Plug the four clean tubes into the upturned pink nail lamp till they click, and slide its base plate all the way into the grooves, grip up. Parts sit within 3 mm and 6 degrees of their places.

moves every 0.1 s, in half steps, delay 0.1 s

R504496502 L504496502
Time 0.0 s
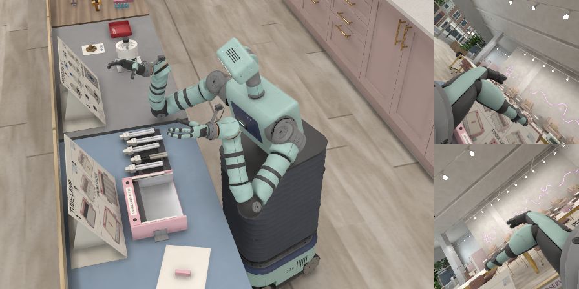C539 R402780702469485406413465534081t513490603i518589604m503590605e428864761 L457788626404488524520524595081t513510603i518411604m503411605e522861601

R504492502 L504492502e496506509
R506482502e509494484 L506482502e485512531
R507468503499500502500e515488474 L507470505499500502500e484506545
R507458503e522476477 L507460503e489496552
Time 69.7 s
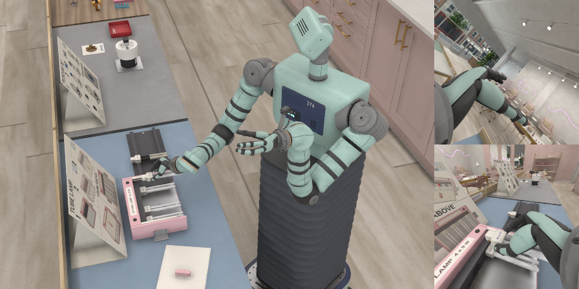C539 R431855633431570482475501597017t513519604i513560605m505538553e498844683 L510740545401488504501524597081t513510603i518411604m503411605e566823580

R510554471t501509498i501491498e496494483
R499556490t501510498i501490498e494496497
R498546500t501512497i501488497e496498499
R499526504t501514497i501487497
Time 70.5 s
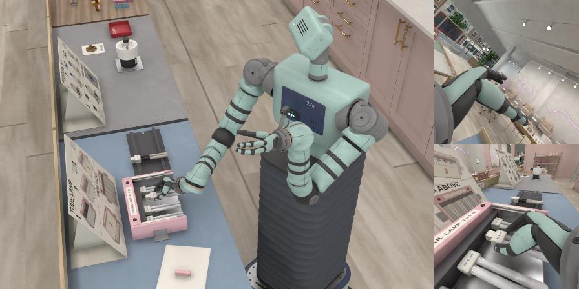C539 R434869624432571481475501597016t513520604i512560605m505538553e498842677 L510740545401488504501524597081t513510603i518411604m503411605e566823580

hold
R494504497503500496500
R489512494503500492500
R487508494503498494500t501508498i501492498
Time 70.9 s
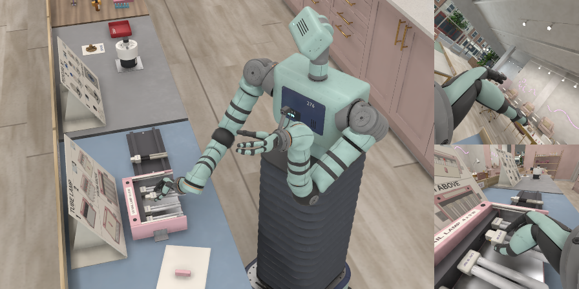C539 R433870624433572482475501597017t513519604i513560605m505538553e498842676 L510740545401488504501524597081t513510603i518411604m503411605e566823580

R489502494t501507499i501493499
R488498496500500498500
R490496499t500507499
hold
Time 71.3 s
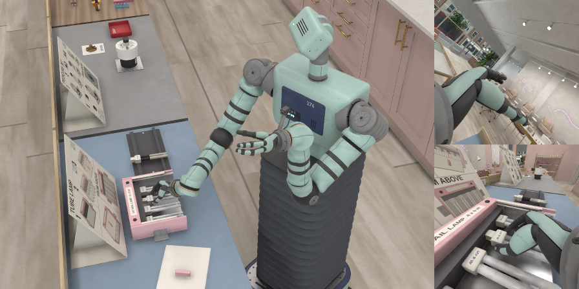C539 R430872623435574483474500597017t513520604i513560605m505538553e496840674 L510740545401488504501524597081t513510603i518411604m503411605e566823580

Rt502508498i501491498
R496498499t503510498i501489497
Rt503511498i501487497
Rt504513497i502486496
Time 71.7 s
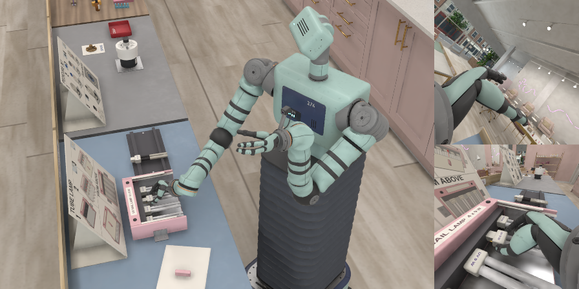C539 R430872623435574483474500597016t511520604i512560605m505538553e496840673 L510740545401488504501524597081t513510603i518411604m503411605e566823580

Rt504518495i503481495
R492498499t506531488i506469487m500500501
R486498496t507538482i507463481
R484496496t508538481i508462480m500499500
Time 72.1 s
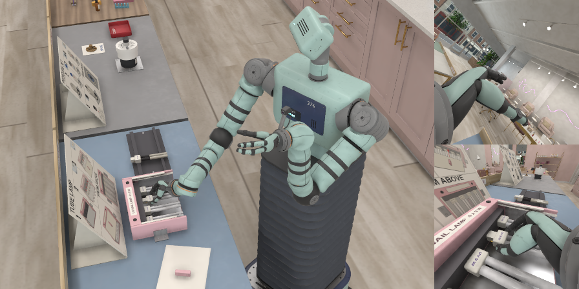C539 R429872623435574483474500597015t511521604i512559605m505538553e496840673 L510740545401488504501524597081t513510603i518411604m503411605e566823580

R480498495m500500499
R475500493i508461480
R471502492t511537482
R469504490
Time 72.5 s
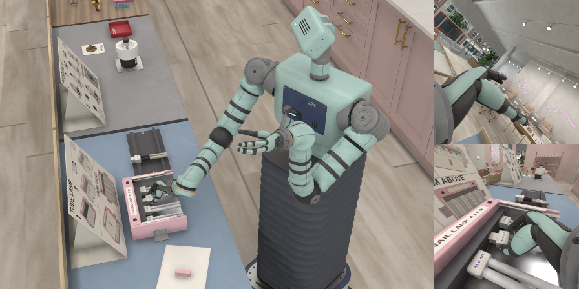C539 R428872622435574483475500597012t504525602i512561605m505538553e495839672 L511739546401487504501524597081t513510603i518411604m503411605e566823580

R475504493
R484500496
Rt511530483i506468481
Rt508516491i503488494
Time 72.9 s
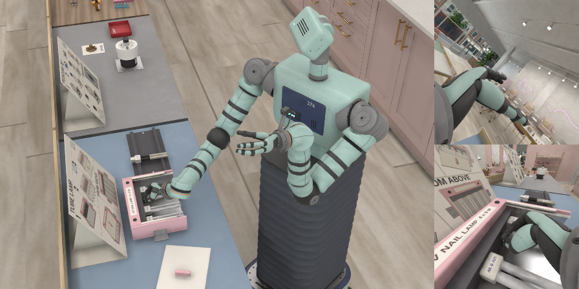C539 R423873621435574483475500597000t509545596i517534595m505538553e493837669 L510740545401488504501524597081t513510603i518411604m503411605e566823580

Rt504483509i496521512m500499510
Rt504485510i496519512
Rt504486508i497514509
R500498500i498510506
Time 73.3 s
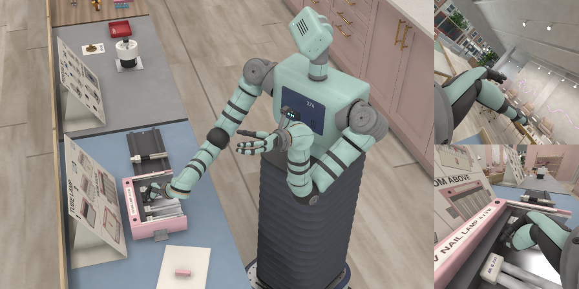C539 R423873621435574483474500597000t508544599i516535599m506536560e493837669 L510739546401488504501524597081t513510603i518411604m503411605e566823580

Rt505489505i498508505
Rt506492504i499506503
Rt505496502i500504502
Rt505497501i500502501m500500498
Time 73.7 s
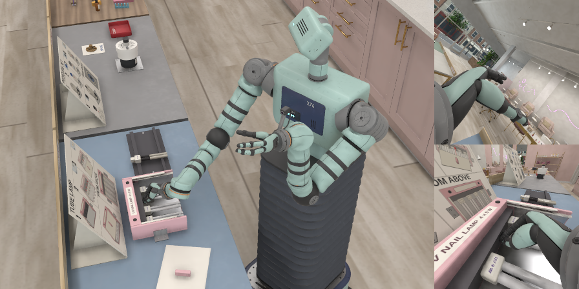C539 R423873621435574483474500597000t507540602i515538603m505537562e493837669 L510740545401488504501524597081t513510603i518411604m503411605e566823580

Ri500503501m500500497
R504494503
R504490503i500503501m500500497
R504490501t504496501i501504502
R502492500m500500498
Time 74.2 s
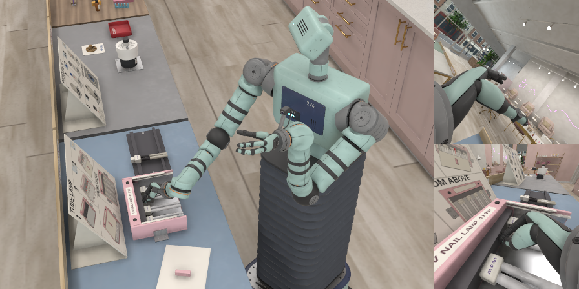C539 R423872621435574483474500597000t507540601i516537603m505537559e493837670 L510740545401488504501524597081t513510603i518411604m503411605e566823580

hold
Rt503496501
hold
hold
R515484506500500502500i501504502
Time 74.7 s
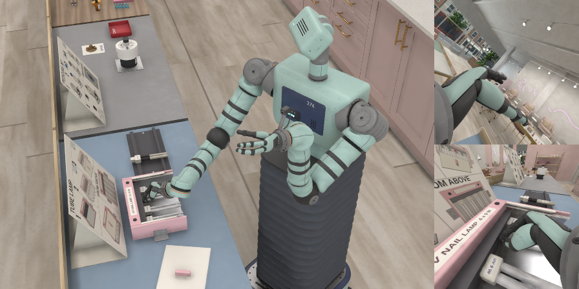C539 R423872621435574483474500597000t508540600i516537603m506537557e493837670 L510740545401488504501524597081t513510603i518411604m503411605e566823580

R531474512t502494502i501506502
R545474522499500504500t502490502i501510503m500500503
R554480530499502508500t501487503i500514503m500500504
R552486531499502508500t502489502i500514503m500500504
